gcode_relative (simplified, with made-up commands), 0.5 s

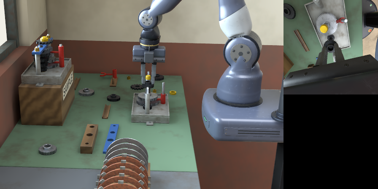R 363 -90 134, 1 0 -100, -100 0 -1, 23. Camera 368 1437 669, 1 -93 -36, -100 -2 2

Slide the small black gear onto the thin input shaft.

G91 G1 X-0.3 Y0.2 Z-37.4 A0.0 B0.0 C0.0 S14.8
